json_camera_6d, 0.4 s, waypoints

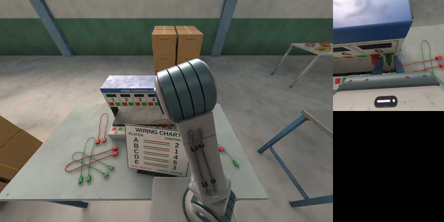R 26 -57 778, -1 15 99, 100 0 1, 29. Base. Camera 766, 0 -71 -70
{"arm": {"position": [0.026, -0.057, 0.778], "rotation": [-0.001, -0.989, 0.149, 1.000, 0.000, 0.009], "gripper": 0.029}, "base": [0.000, 0.000, 0.000]}

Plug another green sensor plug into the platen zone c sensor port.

{"arm": {"position": [0.061, -0.061, 0.777], "rotation": [-0.218, -0.972, 0.086, 0.976, -0.218, 0.017], "gripper": 0.029}, "base": [0.000, 0.000, -0.001]}
